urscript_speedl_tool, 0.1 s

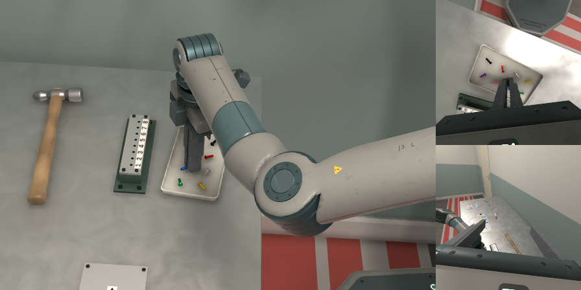R -106 529 1170, -49 43 -76, -82 7 56, 128. L -8 1022 972, -2 100 -1, 43 0 -90, 8. Camera 1839, 3 71 71, 100 -4 0

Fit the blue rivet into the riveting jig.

speedl(in_tool([0.000, 0.000, 0.000, 0.00, 0.00, 0.00]), a=5) # right
rq_move(0) # right
speedl(in_tool([-0.005, -0.004, -0.049, 0.32, 0.11, -0.31]), a=5) # left
rq_move(244) # left
